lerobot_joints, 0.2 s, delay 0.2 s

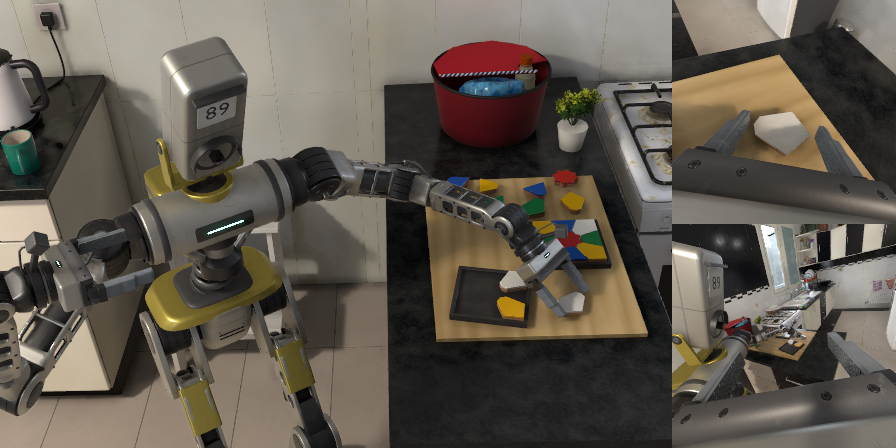R joints 64 49 0 100 -41 88 -21, 333 -217 1315, -4 99 -9, 100 5 3, 110. L joints -29 53 38 94 -123 45 1, 397 630 857, 72 26 -64, 34 -94 0, 87. Torso joints 381. Base. Camera 1400 -375 2131, -72 34 -61, 47 88 -7
{"right_j1.pos": 64.2, "right_j2.pos": 49.3, "right_j3.pos": -0.4, "right_j4.pos": 99.9, "right_j5.pos": -40.6, "right_j6.pos": 88.2, "right_j7.pos": -21.4, "right_grip.pos": 100, "left_j1.pos": -29.4, "left_j2.pos": 52.8, "left_j3.pos": 38.4, "left_j4.pos": 93.7, "left_j5.pos": -122.7, "left_j6.pos": 44.6, "left_j7.pos": 1.5, "left_grip.pos": 79, "t1.pos": 381.1, "forward.pos": 0.0, "left.pos": 0.0, "turn_left.pos": 0.0}

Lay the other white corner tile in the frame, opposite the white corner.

{"right_j1.pos": 64.2, "right_j2.pos": 49.3, "right_j3.pos": -0.4, "right_j4.pos": 99.9, "right_j5.pos": -40.6, "right_j6.pos": 88.2, "right_j7.pos": -21.4, "right_grip.pos": 100, "left_j1.pos": -29.4, "left_j2.pos": 52.8, "left_j3.pos": 38.5, "left_j4.pos": 93.8, "left_j5.pos": -122.7, "left_j6.pos": 44.7, "left_j7.pos": 1.5, "left_grip.pos": 57, "t1.pos": 381.1, "forward.pos": 0.0, "left.pos": 0.0, "turn_left.pos": 0.0}
